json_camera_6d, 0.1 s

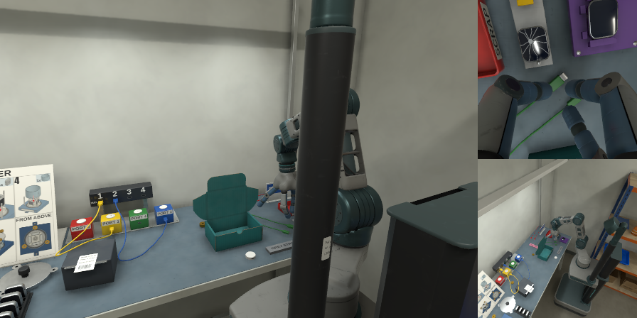R 193 197 1046, 10 97 21, -49 23 -84, 26, tips 0 -22 158, 26 0 157, 0 22 158, -123 0 138. Base. Camera 543, 0 -96 -27
{"arm": {"position": [0.193, 0.197, 1.046], "rotation": [0.865, 0.020, -0.502, -0.492, 0.234, -0.838], "gripper": 0.026, "thumb": [0.000, -0.022, 0.158], "index": [0.026, 0.000, 0.157], "middle": [0.000, 0.022, 0.158], "ring": [-0.123, 0.000, 0.138]}, "base": [0.000, 0.000, 0.000]}

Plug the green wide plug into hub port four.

{"arm": {"position": [0.192, 0.197, 1.047], "rotation": [0.869, 0.018, -0.495, -0.484, 0.236, -0.843], "gripper": 0.025, "thumb": [0.000, -0.022, 0.158], "index": [0.026, 0.000, 0.157], "middle": [0.000, 0.022, 0.158], "ring": [-0.126, 0.000, 0.136]}, "base": [0.000, 0.000, 0.000]}
